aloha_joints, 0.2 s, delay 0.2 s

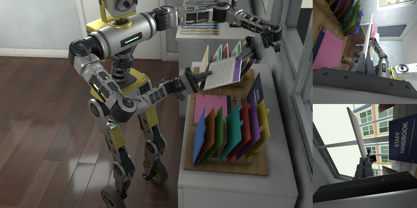R joints 62 3 -107 99 -62 -72 20, 408 177 1089, 70 58 41, 34 22 -91, 3. L joints 92 59 -97 60 -14 98 -24, 473 291 1142, -16 -94 -29, -34 -22 91, 3. Torso joints 468. Base. Camera 1175 -778 1894, -60 51 -62, 67 74 -5
[1.601, 1.034, -1.694, 1.041, -0.247, 1.708, -0.425, 0.03, 1.079, 0.057, -1.869, 1.731, -1.077, -1.256, 0.347, 0.02, 0.468, 0.000, 0.000, 0.000]

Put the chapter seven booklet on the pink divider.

[1.601, 1.034, -1.694, 1.041, -0.247, 1.708, -0.425, 0.16, 1.079, 0.057, -1.869, 1.731, -1.077, -1.256, 0.347, 0.00, 0.468, 0.000, 0.000, 0.000]
